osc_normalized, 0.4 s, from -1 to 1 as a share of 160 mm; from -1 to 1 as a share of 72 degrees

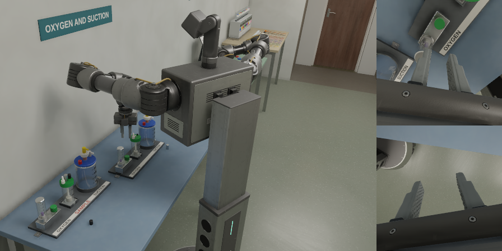R 359 -399 284, 0 0 -100, 75 -66 0, 52. L 450 144 208, 1 0 -100, -65 -76 0, 26. Base. Camera -844 939 1052, 65 -61 -46, -67 -74 6

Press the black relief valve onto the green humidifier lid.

[0.000, 0.000, 0.000, 0.000, 0.000, 0.000, 0.05, -0.400, 0.542, -0.161, -0.003, -0.006, 0.027, 0.47, 0.000, 0.000, 0.000]
